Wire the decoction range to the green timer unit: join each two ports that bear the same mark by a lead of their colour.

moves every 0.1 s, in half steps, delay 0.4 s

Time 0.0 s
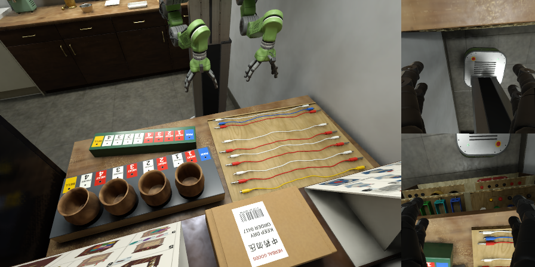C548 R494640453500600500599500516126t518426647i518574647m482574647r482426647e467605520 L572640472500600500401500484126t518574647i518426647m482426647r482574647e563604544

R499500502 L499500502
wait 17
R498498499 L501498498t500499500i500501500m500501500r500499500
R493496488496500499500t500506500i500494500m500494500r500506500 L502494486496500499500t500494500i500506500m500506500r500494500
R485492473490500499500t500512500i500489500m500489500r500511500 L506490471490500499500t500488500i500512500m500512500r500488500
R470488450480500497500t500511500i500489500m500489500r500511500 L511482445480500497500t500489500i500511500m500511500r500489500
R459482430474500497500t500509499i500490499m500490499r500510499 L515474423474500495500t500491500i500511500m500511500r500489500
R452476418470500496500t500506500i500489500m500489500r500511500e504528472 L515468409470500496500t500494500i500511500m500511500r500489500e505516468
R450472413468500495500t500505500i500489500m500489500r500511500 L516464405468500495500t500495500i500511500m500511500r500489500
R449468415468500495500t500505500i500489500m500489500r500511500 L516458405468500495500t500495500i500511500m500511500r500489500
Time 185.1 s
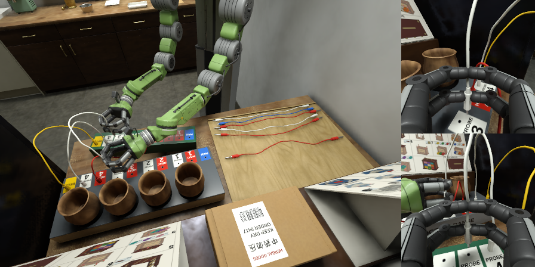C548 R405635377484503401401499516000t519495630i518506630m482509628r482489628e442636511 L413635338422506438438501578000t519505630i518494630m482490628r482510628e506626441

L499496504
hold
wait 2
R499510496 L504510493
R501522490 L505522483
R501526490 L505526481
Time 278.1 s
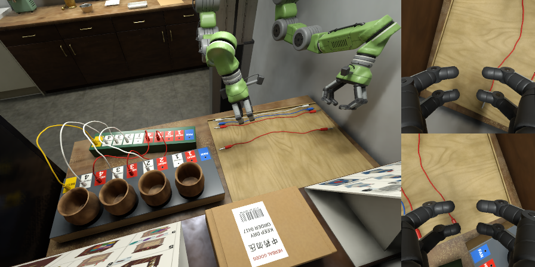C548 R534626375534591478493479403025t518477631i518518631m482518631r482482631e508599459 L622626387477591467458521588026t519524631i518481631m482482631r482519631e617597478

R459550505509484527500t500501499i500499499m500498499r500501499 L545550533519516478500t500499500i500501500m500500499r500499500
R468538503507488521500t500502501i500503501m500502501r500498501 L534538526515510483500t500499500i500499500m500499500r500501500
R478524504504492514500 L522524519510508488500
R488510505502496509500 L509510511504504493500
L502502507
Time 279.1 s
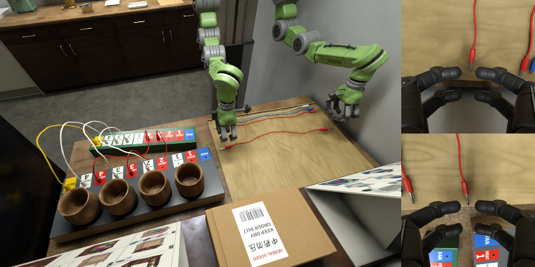C548 R518648377501600494519494402017t518483631i518517630m482516630r482484630e510604456 L639648401501600494481506598017t519517630i518483630m482484630r482517630e617602477

hold
hold
hold
L501498504
R501498502
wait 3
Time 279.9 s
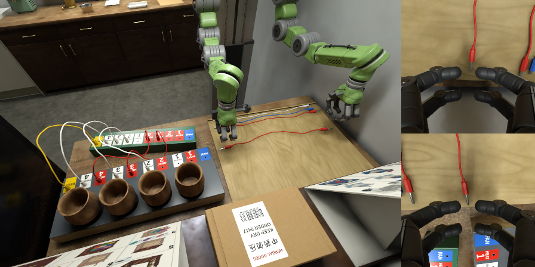C548 R518648377501600494519494402018t518483631i518517630m482516630r482483630e510604456 L639648401501600494481506598017t519517630i518483630m482484630r482517630e617603477

R509510507502496501500 L489510501502502501500
R520526510504492501500 L477526500504504501500
R534544514506486502500 L465544500506506500500
R541554516506482502500 L459554499506508500500
R539558515506482502500 L459558499506508502500
R534554514506484502500 L465554498506508502500
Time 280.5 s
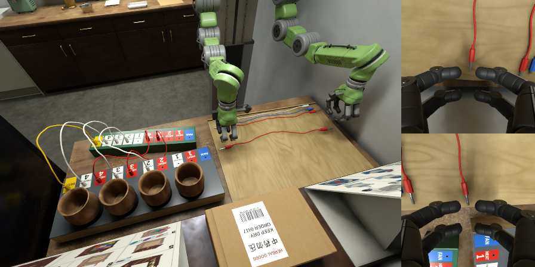C548 R520649377501600495521495402018t518483631i518517630m482516630r482483630e511605456 L638649401501600495482505598017t519517630i518483630m482484630r482517630e616604477

R520546510 L477546500
R509538507500496500500 L489538501
R501528502 L497530503
R499522504 L499522504
R499514504 L501514504
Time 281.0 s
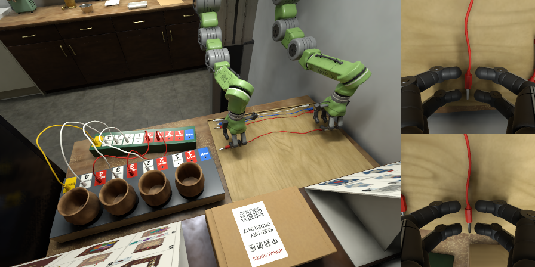C548 R529663381500600501535501406018t518483631i518517630m482516630r482483630e515609456 L629663400500600501489499599017t519517630i518483630m482484630r482517630e613608475

R498510501 L501508504
L499504502
R499500502
hold
Li500500501
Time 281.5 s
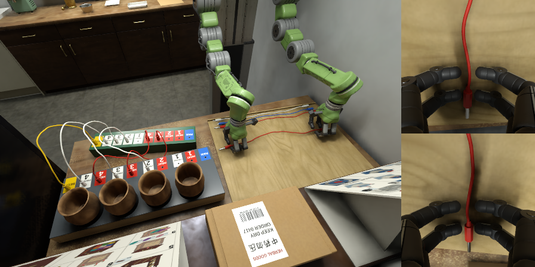C548 R530670381500600500535500406018t518483631i518517630m482516630r482483630e515612457 L628670400500600501489499599017t519517630i518483630m482484630r482517630e612611476

Rt500503500i500498500m500498500r500503500 Lt499497501i500502501m500502501r500498501
Rt500505500i500495500m500495500r500505500 Lt500495500i500504500m500504500r500495500
Li500505500m500505500
Rt500504500i500495500m500495500r500505500 Lt500496500i500505500m500505500r500495500
Rt500503500i500495500m500501500r500499500 Li500505500m500500501r500500501
Rt500503500i500495500m500501500 Lt500497500i500505500m500499500
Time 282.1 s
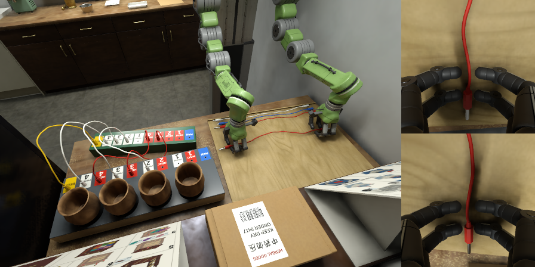C548 R530670381500600500535500406013t518486630i518516630m482515630r482485630e515612457 L628670400500600500489500599013t518514631i518485631m482485631r482515631e612611476

Rt500503500i500495500r500499500 Lt500497500i500505500r500500499
Rt500503500i500495500 Lt500496500i500505500
Rt500504500i500495500 Lt500496500i500505500
Rt500504500i500494500 Lt500496500i500506500
Rt500505499 Lt500495499
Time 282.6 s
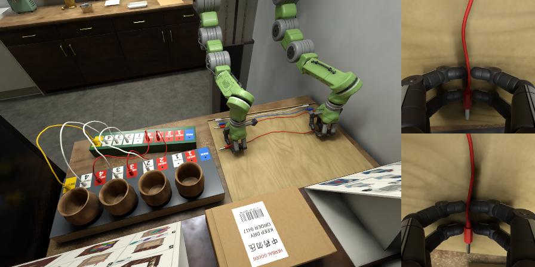C548 R530670381500600500535500406002t518491631i518509631m482514631r482486631e515612457 L628670400500600500489500599002t519509631i518492631m482486631r482513631e612611476

Rt500505496i500491494m500493496r500508496 Lt500495496i500509494m500508496r500492496
Rt500515488i500477482m500478485r500523485 Lt500485488i500523481m500523485r500478486
Rt500522479i500467468m500468473r500532473 Lt500477479i500533467m500533472r500468473
R499500504t500524477i500465464m500467470r500533469 L499500504t500476478i500534465m500534469r500467471
R499494504t501523479i500466466m500467472r500532472 L499494504i500533467m500533470
